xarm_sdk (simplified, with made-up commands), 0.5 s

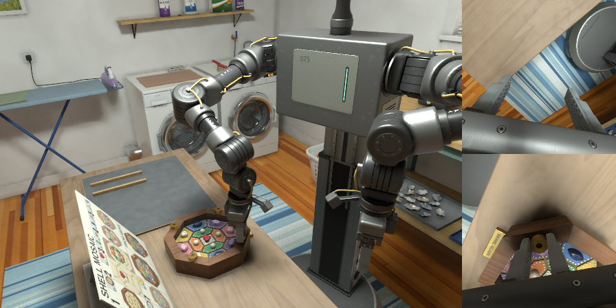R 459 -40 74, 0 0 -100, 87 50 0, 23. L 430 318 214, 1 -3 -100, -93 -36 0, 80. Base. Camera 1020 529 763, -61 -65 -46, -71 70 -5
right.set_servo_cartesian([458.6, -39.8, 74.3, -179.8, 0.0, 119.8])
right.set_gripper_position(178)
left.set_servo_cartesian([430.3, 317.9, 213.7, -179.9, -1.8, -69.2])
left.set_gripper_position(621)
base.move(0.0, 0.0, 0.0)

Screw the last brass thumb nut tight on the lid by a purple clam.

right.set_servo_cartesian([459.2, -40.6, 74.2, -180.3, -0.2, 56.6])
right.set_gripper_position(0)
left.set_servo_cartesian([430.3, 317.6, 213.5, -179.9, -1.8, -69.2])
